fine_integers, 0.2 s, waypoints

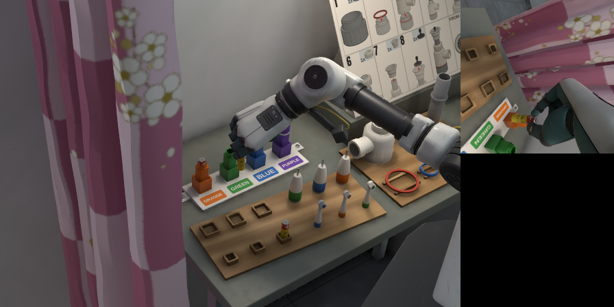R 543 -263 946, 52 -12 -85, 21 98 -1, 3, tips 15 33 124, 17 56 126, 7 45 63, -10 42 57, -22 41 51. Base. Camera -25 711 1930, 39 -64 -66, -84 -55 4
54256,-26272,94615,2764,25672,-885,289,1471,3259,12428,1666,5641,12563,677,4454,6278,-1026,4154,5657,-2172,4118,5141,0,0,0

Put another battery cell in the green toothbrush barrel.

57842,-29435,94828,3576,25493,-1046,0,1662,4412,12061,1788,4572,12184,677,4454,6257,-1014,4344,5567,-2165,4206,5049,108,51,2
